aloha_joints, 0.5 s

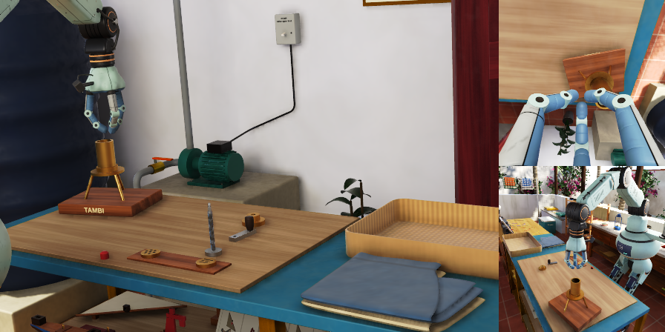R joints -18 49 63 -3 61 -45, 596 193 905, -1 0 -100, 45 89 0, 11, tips 0 -15 144, 11 7 144, -11 6 144. Torso joints 274. Base. Camera -817 -1232 1244, 79 57 -23, 57 -82 -8
[-0.306, 0.854, 1.100, -0.047, 1.061, -0.778, 0.08, 0.000, -0.015, 0.144, 0.011, 0.007, 0.144, -0.011, 0.006, 0.144, 0.274, 0.000, 0.000, 0.000]

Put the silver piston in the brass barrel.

[-0.145, 0.655, 1.471, -0.030, 0.888, -1.075, 0.15, 0.000, -0.019, 0.146, 0.016, 0.010, 0.147, -0.017, 0.009, 0.147, 0.274, 0.000, 0.000, 0.000]
